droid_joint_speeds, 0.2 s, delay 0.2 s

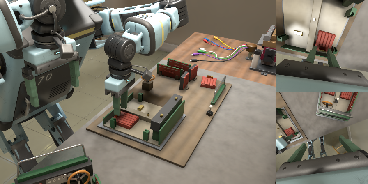R joints 153 45 -89 115 123 -101 74, 389 -188 237, 0 0 -100, 0 -100 0, 110. L joints 136 23 -98 118 -77 82 -76, 389 48 67, 0 0 -100, 20 -98 0, 35. Torso joints 379. Base. Camera 925 -559 609, -52 68 -51, 78 62 2

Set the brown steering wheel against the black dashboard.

[0.01, 0.01, 0.00, 0.00, 0.00, -0.01, 0.00, 0.00, -0.17, 0.80, 0.08, -0.04, 0.79, 0.24, -0.51, 0.36, -0.002, 0.000, 0.000, 0.00]
